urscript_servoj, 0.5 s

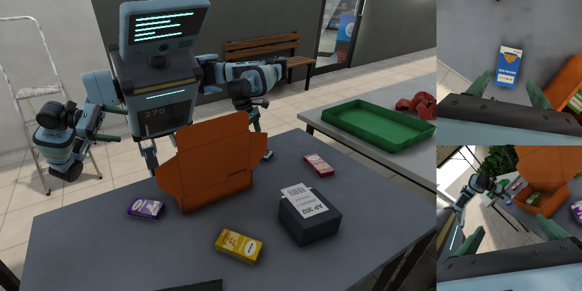R joints 52 38 24 140 -73 85 10, 378 -217 209, 33 90 -28, 83 -42 -37, 110. L joints 133 50 -93 120 -102 92 95, 511 237 70, 29 14 -95, 42 -91 -1, 75. Torso joints 293. Base. Camera 1186 -231 572, -76 35 -54, 45 89 -6
servoj([0.9041, 0.6574, 0.4193, 2.4413, -1.2655, 1.4865, 0.1727]) # right
rq_move(0) # right
servoj([2.3235, 0.8648, -1.6276, 2.0901, -1.7777, 1.6114, 1.6511]) # left
rq_move(80) # left
set_torso([0.293])
set_base([0.000, 0.000, 0.0000])

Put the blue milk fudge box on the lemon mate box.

servoj([0.8978, 0.6541, 0.4206, 2.4416, -1.2673, 1.4877, 0.1683]) # right
servoj([2.2458, 0.8767, -1.6992, 2.0291, -1.8804, 1.5110, 1.6195]) # left
rq_move(100) # left
set_torso([0.294])
set_base([0.000, 0.000, -0.0001])
